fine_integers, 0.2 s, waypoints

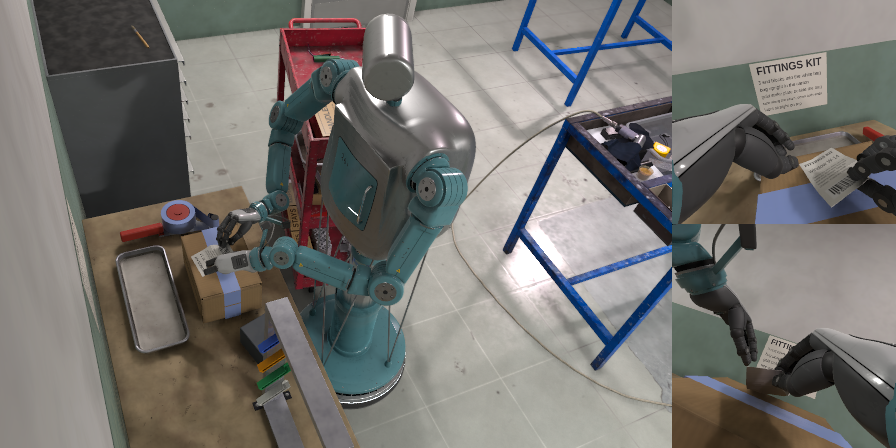R 447 -114 172, 76 43 -48, 57 -9 82, 0, tips 15 43 124, 21 53 125, 5 52 125. L 507 -42 185, 25 -58 -78, -96 -7 -27, 10, tips 15 -34 124, 22 -59 125, 4 -59 125. Base. Camera 854 954 1526, -40 -55 -73, -86 49 11
44713,-11443,17233,15905,18520,13598,0,1534,4282,12357,2110,5321,12452,477,5184,12472,50726,-4195,18506,19314,-19697,9149,981,1499,-3428,12435,2161,-5881,12546,421,-5936,12529,0,0,0

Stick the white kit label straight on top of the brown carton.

44616,-11419,17183,15965,18428,13563,0,1608,4914,12063,2020,4893,12315,445,4972,12351,50724,-4548,18415,19306,-19719,9148,980,1516,-3423,12433,2159,-5886,12545,424,-5941,12526,20,-28,-2
